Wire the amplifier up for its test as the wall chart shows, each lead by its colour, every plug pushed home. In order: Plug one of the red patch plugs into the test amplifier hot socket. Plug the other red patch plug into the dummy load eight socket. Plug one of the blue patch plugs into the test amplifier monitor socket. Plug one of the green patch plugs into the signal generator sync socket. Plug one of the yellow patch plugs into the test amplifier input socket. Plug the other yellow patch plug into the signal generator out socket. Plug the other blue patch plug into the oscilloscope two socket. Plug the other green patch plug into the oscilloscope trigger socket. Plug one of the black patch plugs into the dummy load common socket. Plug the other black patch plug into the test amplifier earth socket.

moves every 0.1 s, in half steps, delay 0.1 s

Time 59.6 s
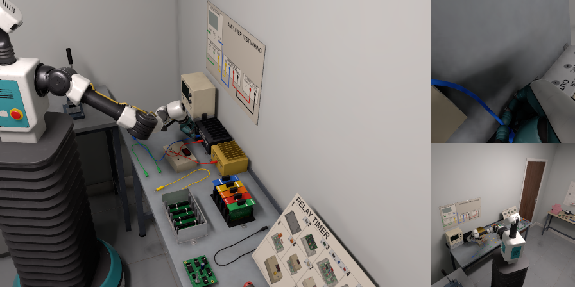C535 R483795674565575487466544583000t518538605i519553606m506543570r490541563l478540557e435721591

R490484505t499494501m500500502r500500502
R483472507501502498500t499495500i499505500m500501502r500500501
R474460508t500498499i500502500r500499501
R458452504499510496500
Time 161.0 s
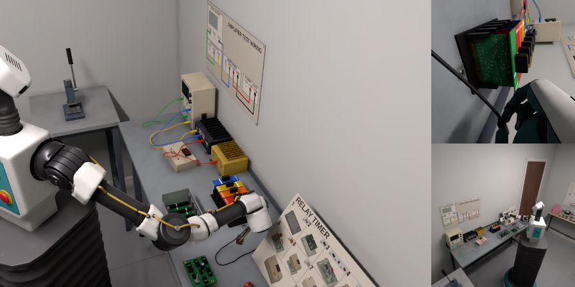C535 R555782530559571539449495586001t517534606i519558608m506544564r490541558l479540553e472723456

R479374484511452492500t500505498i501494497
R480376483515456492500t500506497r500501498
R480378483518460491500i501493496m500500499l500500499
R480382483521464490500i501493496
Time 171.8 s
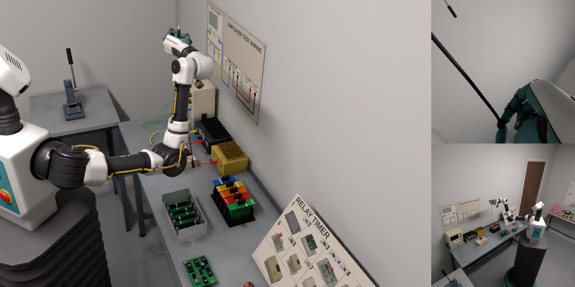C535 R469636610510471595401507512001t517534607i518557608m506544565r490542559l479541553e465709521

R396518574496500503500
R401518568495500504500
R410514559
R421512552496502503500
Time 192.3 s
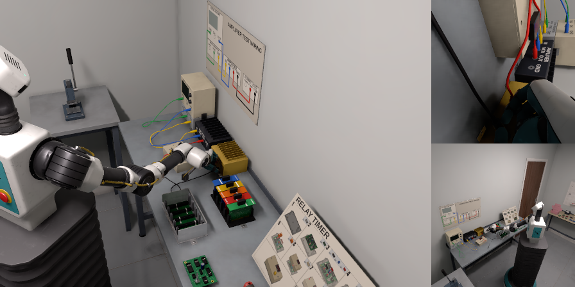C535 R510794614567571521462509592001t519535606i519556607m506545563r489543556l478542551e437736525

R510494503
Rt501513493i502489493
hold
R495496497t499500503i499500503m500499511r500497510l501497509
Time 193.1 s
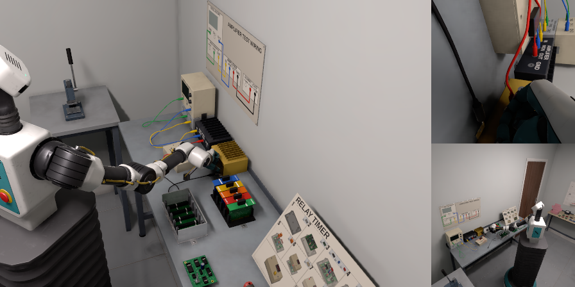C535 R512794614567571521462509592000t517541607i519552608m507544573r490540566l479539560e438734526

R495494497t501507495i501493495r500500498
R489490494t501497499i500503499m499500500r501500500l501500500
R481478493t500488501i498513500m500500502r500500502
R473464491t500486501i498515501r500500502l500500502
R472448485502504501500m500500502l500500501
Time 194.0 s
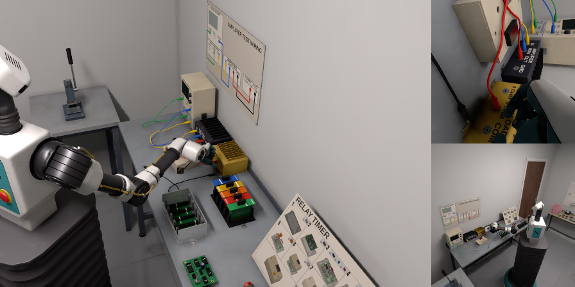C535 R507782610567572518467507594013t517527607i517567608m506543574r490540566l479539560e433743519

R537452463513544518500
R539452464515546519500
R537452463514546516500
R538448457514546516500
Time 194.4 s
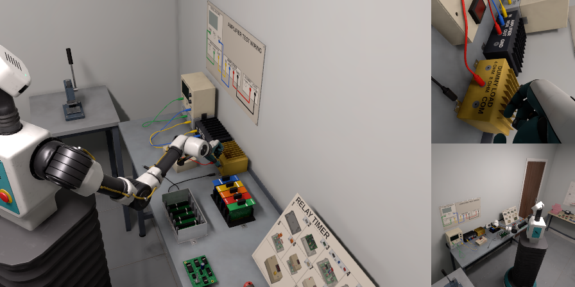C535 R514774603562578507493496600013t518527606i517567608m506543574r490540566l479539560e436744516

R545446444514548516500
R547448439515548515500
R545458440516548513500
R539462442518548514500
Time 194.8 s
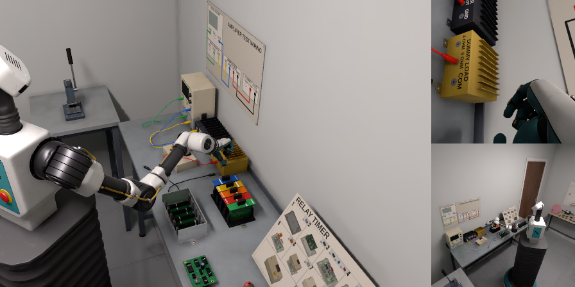C535 R522765593553584497524488596013t518527606i517567608m506543574r490540566l479539560e440744513

R537460442519550512500
R532456447520550510500
R529454449520548510500
R523458460516538508500
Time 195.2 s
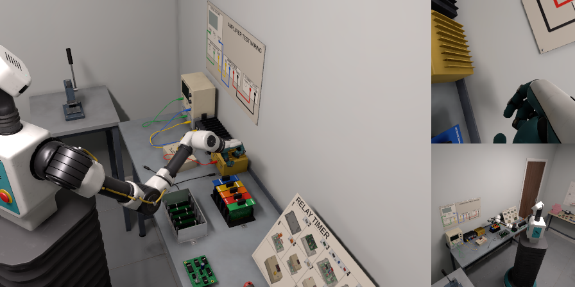C535 R529758582544589492555480581013t518527606i517567608m506543574r490540566l479539560e444743510

R516466470511528506500t500501500
R507480483505516503500
R502488492503508499500
hold
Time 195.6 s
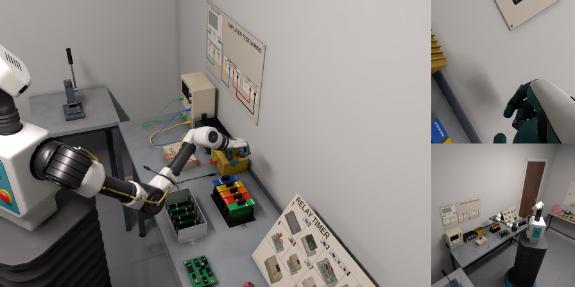C535 R533753576539592491570477567012t518528606i517567608m506543574r490540566l479539560e447742508

hold
R496498500500500500500
hold
B501501500
B505506503
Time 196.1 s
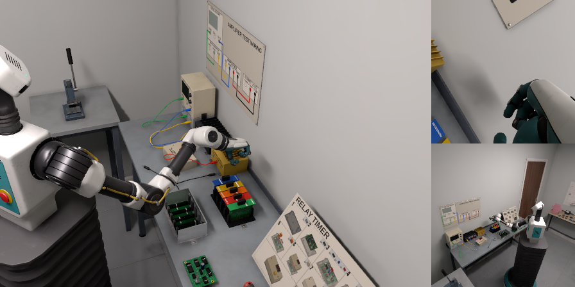C535 R533752575539592491572476565012t518528606i517567608m506543574r490540566l479539560e447742508

B512514507
B520523512
B527532515
B534540519
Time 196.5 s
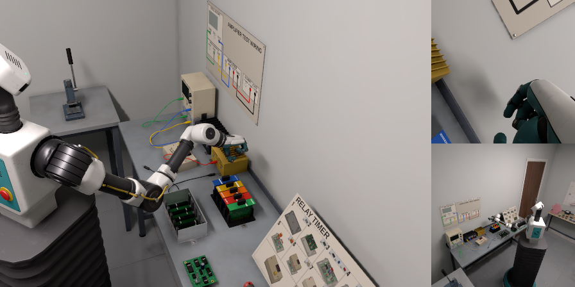C535 R529752583539592493571475566012t518528606i517567608m506543574r490540566l479539560e444742516

B538546522
B541550524
B543552525
B544553525
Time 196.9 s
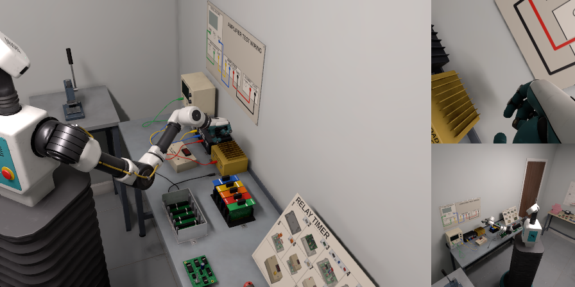C535 R514752617539592494566476571012t518528606i517567608m506543574r490540566l479539560e433742543

B542551525
B540548523
B537544521
B531538518
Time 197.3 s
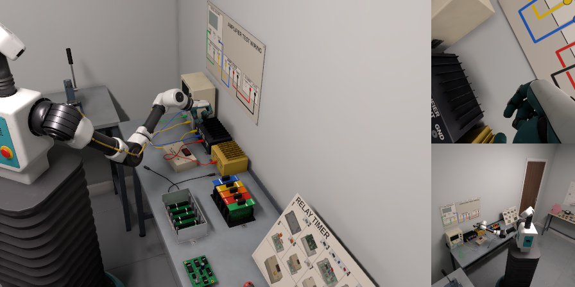C535 R494752654540592497561476575012t518528606i517567608m506543574r490540566l479539560e419742574

B525531516
B518522511
B511512506
hold
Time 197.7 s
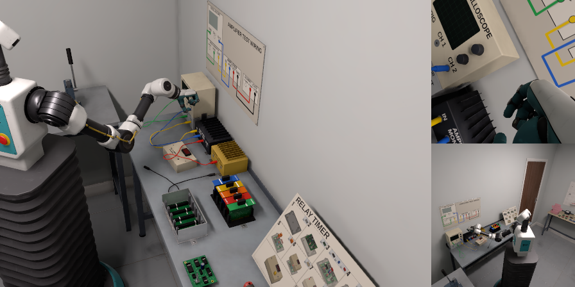C535 R479752676540592499558476578012t518528606i517567608m506543574r490540566l479539560e409742592

hold
hold
hold
hold
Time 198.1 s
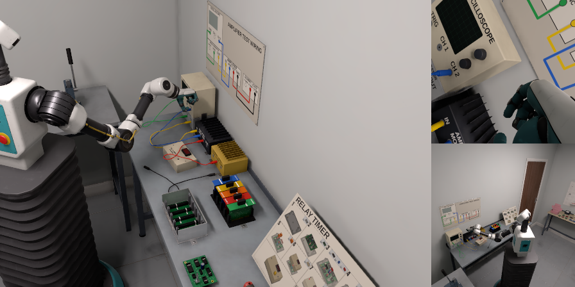C535 R479752676540592499557476578012t518528606i517567608m506543574r490540566l479539560e408742594

hold
hold
hold
hold
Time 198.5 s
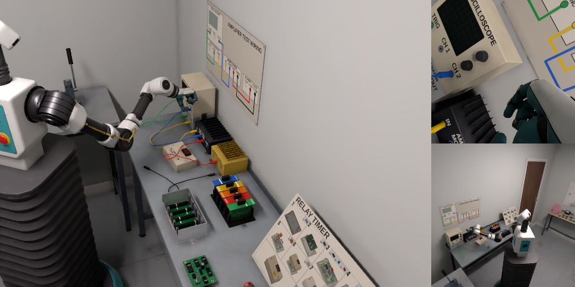C535 R478752677540592499557476578012t518528606i517567608m506543574r490540566l479539560e408742594

R502496488502506501500
R505498481503514505500
R512500463507528511500
R520502447511540514500
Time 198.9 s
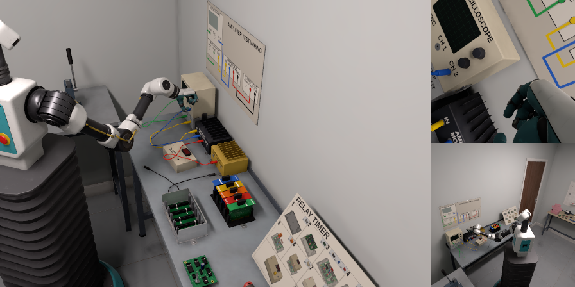C535 R479752675538592499561476576012t518528606i517567608m506543574r490540566l479539560e408742594

R526504436513548516500
R526506433513550516500
R524506435513550513500
R523508434513550513500
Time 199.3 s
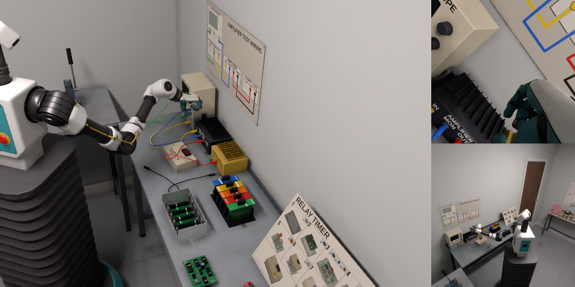C535 R484754665528596497582478553012t518528606i517567608m506543574r490540566l479539560e412743589

R522510435514550511500
R520514434514552511500
R519518435514552509500
R518518440514550509500
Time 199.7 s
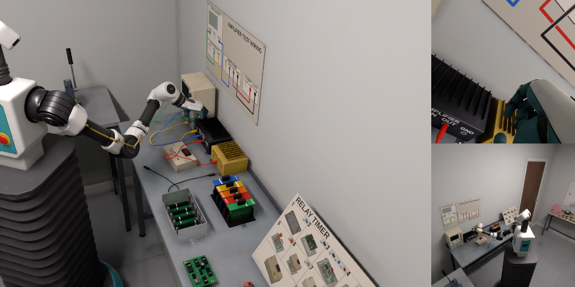C535 R488757652519598498596482521012t518528606i517567608m506543574r490540566l479539560e415743584

R516522439513550506500
R516524439515550504500
R515526440513550503500
R512528443514550501500
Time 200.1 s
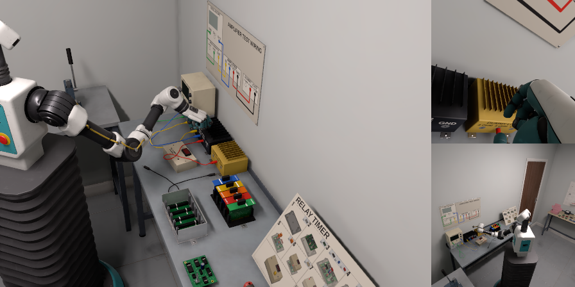C535 R491761642515599501598485490012t518528606i517567608m506543574r490540566l479539560e418744579

R511530445514550501500
R508534445514548499500
R510536444514550499500
R508540442514552496500
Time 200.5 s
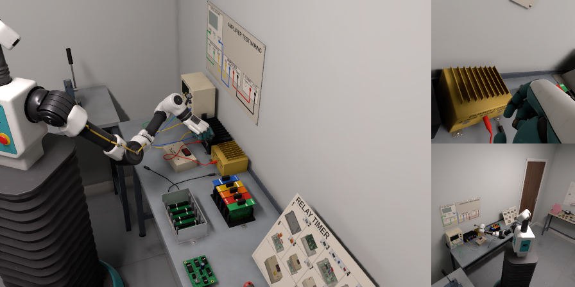C535 R494767631515599506590489457012t518528606i517567608m506543574r490540566l479539560e420744574

R508542445515552494500
R507544449515550494500
R505544453515550494500
R502546453513550493500
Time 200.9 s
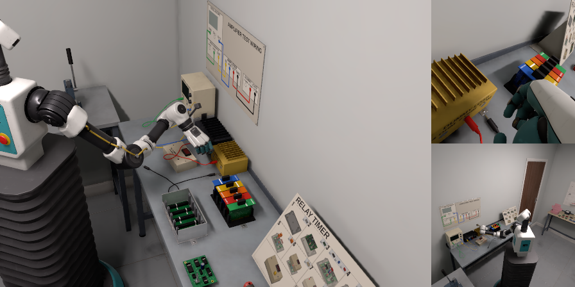C535 R497777620521597510567493426012t518528606i517567608m506543574r490540566l479539560e421745570

R501548454512550492500
R500548456512548492500
R498536468511538493500
R498524477507524495500
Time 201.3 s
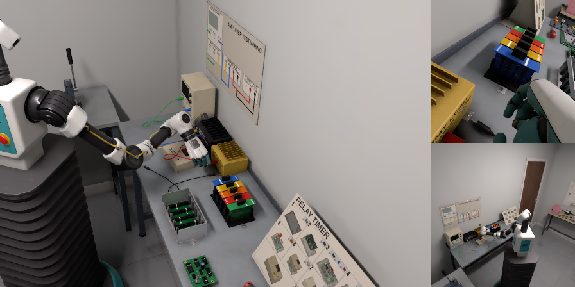C535 R498786611530595510539498408012t518528606i517567608m506543574r490540566l479539560e421746569

R498508490503512497500
R498500496
R497496500
hold
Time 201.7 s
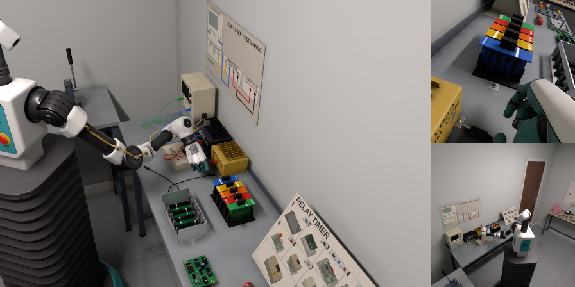C535 R498790608533594509528500404012t518528606i517567608m506543574r490540566l479539560e420746569

hold
hold
hold
R497496500
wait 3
R503510503502500501500i500499499
R509524505t500503499i501497499m500500498r500500499l500500499
R515542507t500501500i500499500m500500499r500501500l501500500
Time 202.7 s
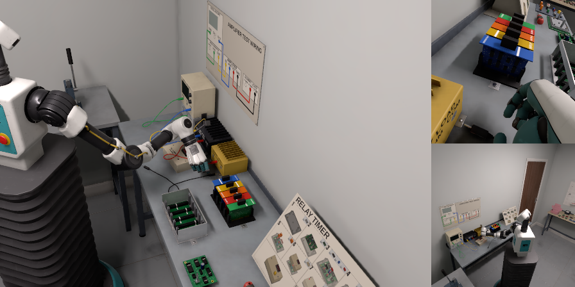C535 R499792609533594510528500404012t518528606i517566607m506543574r490540566l479539559e420746569

R518550507500498500500t500503499i500497499m500500499r500500499l500500499
R515548504t500499500i500500501m500500501r500500501l500500501
R510538503t500501499i500498499r499500500l500500499
R504522501t500499501i500501501r500500501l500500501
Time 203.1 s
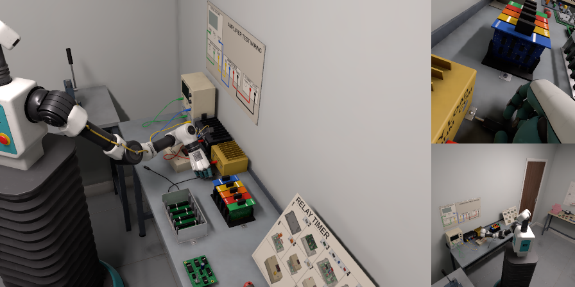C535 R502801610532594510529500404009t518530606i518565607m506543574r490540566l479539559e420744575

R500512500t500502500i500497499r500500499l501500500
Rt500499501i500501501r500500501l500500501
R496506499t500502500i500498500r500500499l500500499
Rt500504499i500496499m500500497r500500497l500500498
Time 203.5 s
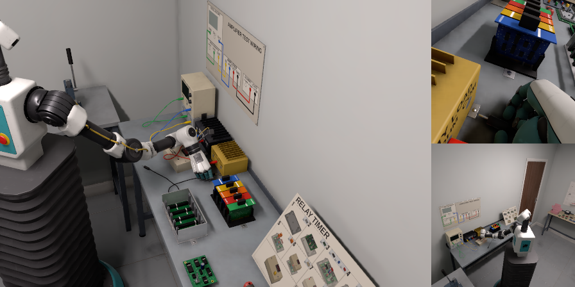C535 R503803610533594510529500404008t518531605i518563607m506543574r490540566l479539560e419743578

Rt500506498i501495498
Ri501495499m500500497r500500497l501501497
R496502499t500504499i501496499m500500497r500500497
R496496499t500503500i500497500m500500497l501501498
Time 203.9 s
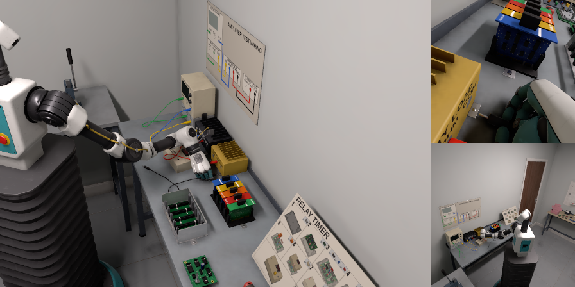C535 R503803610532594510529500404001t518535604i519559605m506543571r490540562l479540556e419743578

R496490499502500501500t500503500i500497500m500500497r500500497l500500498
R497482497509496502500t500504500i500496500m500500497l500500498
R497474497515494504500m500500497r500501497l500500498
R498468496521490506500t500502500i500498500m500500497l500501498
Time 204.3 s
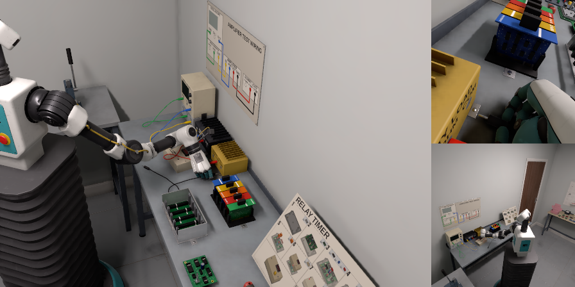C535 R503802610531594514531504405000t518536605i518559607m506543567r490540559l479540554e420744576

R497468497522488508500m500501498
R498474499518490507500r500502499
R500480500m500501501r500501500
R500488503503498503500i500497499r500501501l500500501
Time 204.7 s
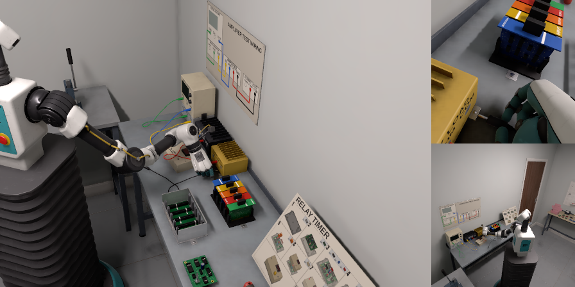C535 R502797610526593527536517408001t518536606i518559607m506544564r490542557l478541552e423745564

R499492502
hold
hold
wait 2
R502494501500502500500
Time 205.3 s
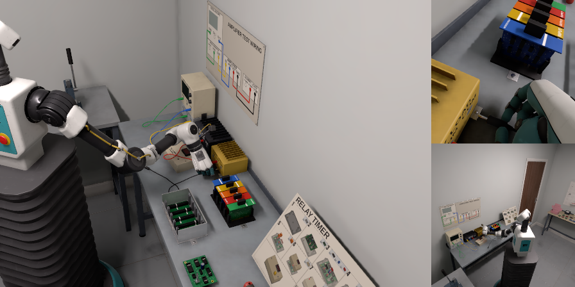C535 R503796611525593528536518409001t518536606i518559607m506545565r490542558l478541553e424744563

R506492502500504500500
R507492503500504500500
R509492505500504500500
R509492505
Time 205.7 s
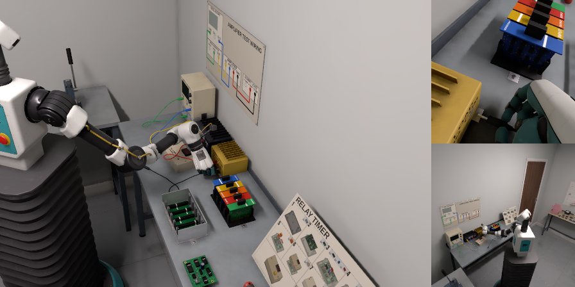C535 R504796611525593527535518408001t518536606i518559607m506545565r490542558l478541553e424743565

R509494505
R507496503
R506496502
hold
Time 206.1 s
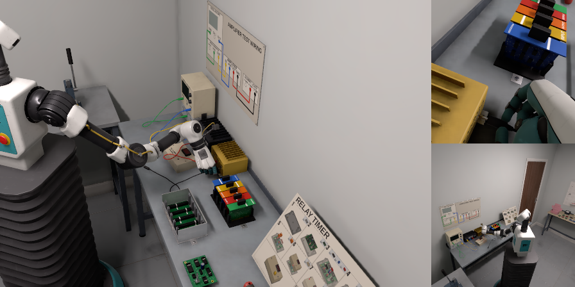C535 R506796612525593527534518407001t518536606i518559607m506545565r490542558l478541553e425742568

R502494501t501503499i501496498
Rt501504498m500500499r500500499l501500499
Rt501505498i501495498
Rm500500498r500501498l500501498
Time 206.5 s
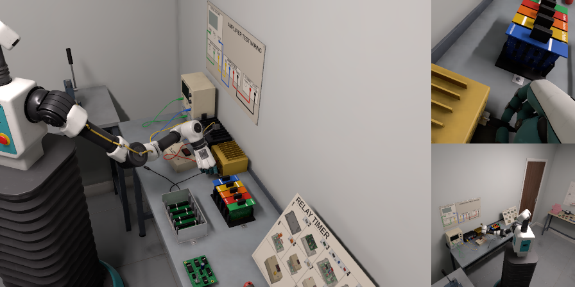C535 R507795612526593527534518408000t517536606i519558607m506545565r490542558l478541553e425742568

R496496499t501506498i501494497
R490496497t501506497
R483498492498500499500t501507497
R474502487494500498500t501504498i501496497
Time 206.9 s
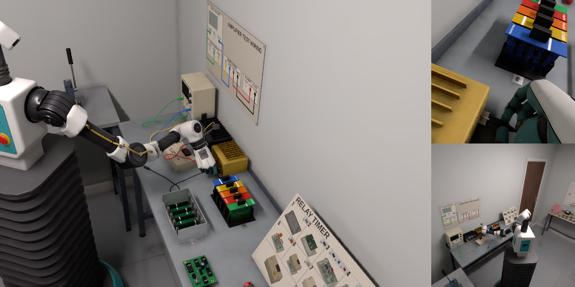C535 R506795612526593527534518408000t518536606i518558607m506545563r490543556l478542551e425742568

R467510481488498496500t501502499i501497498
R465518477481496492500m500500501r500499501l501499501
R470522476479496491500i500497499m500500502
R477524481482498491500r500499502l501499502
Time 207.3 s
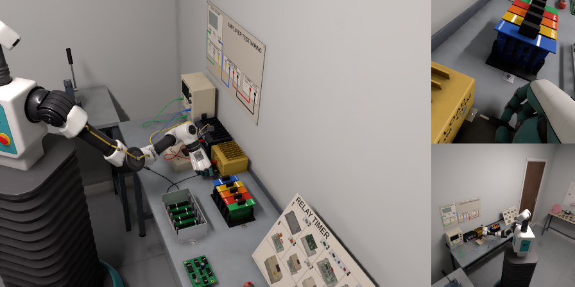C535 R502797609527593523535512407000t518536606i519558607m506545563r490543556l478542551e422746564

R484520485488498493500
R491516492
R497506497t500501499i500499499
Rt500501500i500499500r500500499l500500499
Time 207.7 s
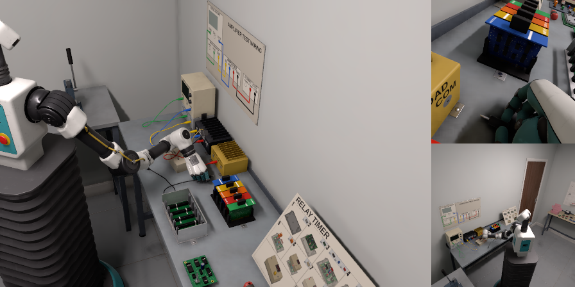C535 R498802605532594513537500407000t518536606i518558608m506545565r490542558l479541553e418749565

Rt500498500i500502500
Rt500495501i499504500
Rt500495500i499505500
Rt500497500
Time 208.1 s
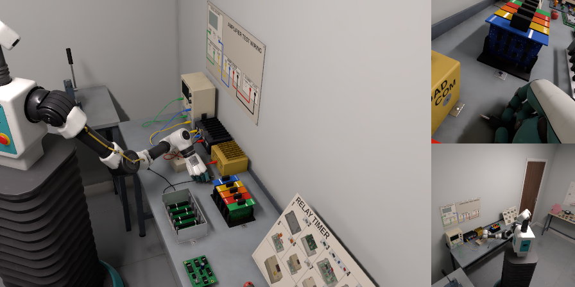C535 R498802605532594513537500407002t518535606i518559608m506545565r490542558l479541552e418749565

Rt500498500m500499504r500500502l500498502
Rm500500506r500497504l501498503
R497496500498500506500m500499507r500499506l500499505
R496494499494500513500m500500505
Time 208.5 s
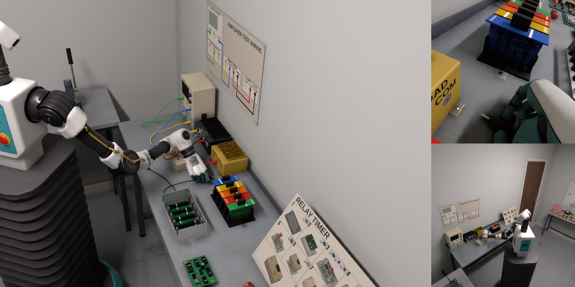C535 R498803605532594513537500407008t518530606i518564608m506544569r491541560l479539554e418749565

R497492500491500521500t499500500m500500502r499501503l500500503
R497492497490500525500m500500502r500500502
R497492497490500525500r500500502l500500502
R497492497491500524500
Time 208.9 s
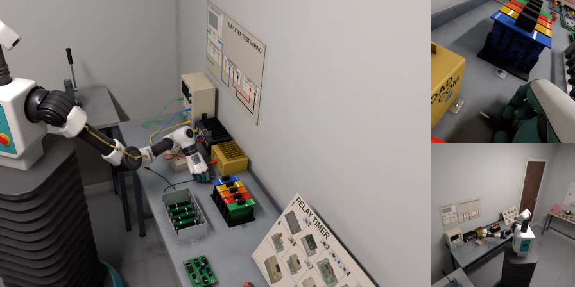C535 R498802605523597509537500407008t518530606i518564608m506544573r490541564l479539558e420746569

R496494499492500519500
R496494499
hold
hold
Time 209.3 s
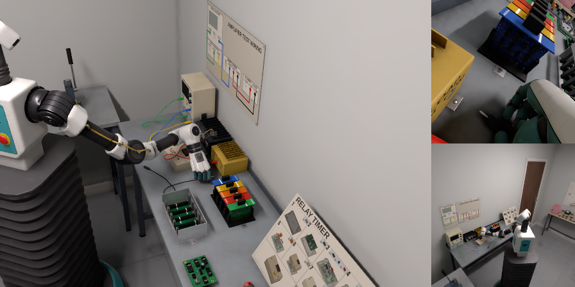C535 R497802605508600503537500407008t517530606i518564608m506543574r490541566l478539560e422742574

hold
R498500499500508500500
R500506500500514500500
R500508500501514498500
R498506499500508497500
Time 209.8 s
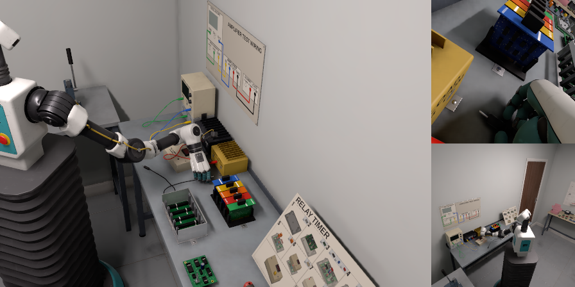C535 R497803605508600503533500406008t517530606i518564608m506543574r490541566l478539560e422741577

R497504497t500499500
hold
Rt501499501
Rt501504501i501496501
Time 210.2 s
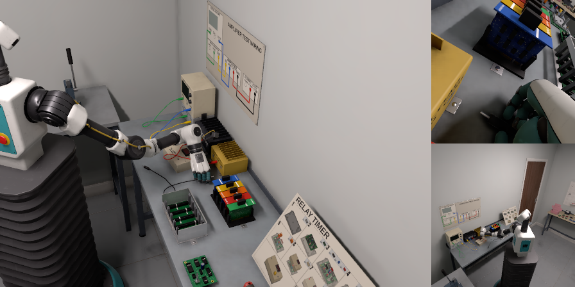C535 R497803605509600503529500404008t517530605i518564607m506543574r490541566l478539560e422741579

R496504499i500496501
Ri500496501
Rt500503501i500496501
Ri501496501
